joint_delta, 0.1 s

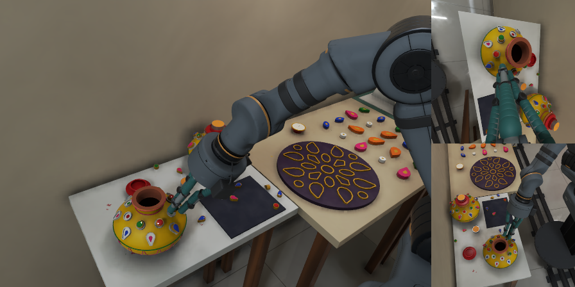R joints 72 -101 24 112 17 19 -128, 506 109 886, 35 32 -88, 64 60 48, 15. Torso joints 666. Base. Camera 69 353 1426, 64 -49 -59, -56 -82 7

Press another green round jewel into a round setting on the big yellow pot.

R501499501499507500495486 B500500500
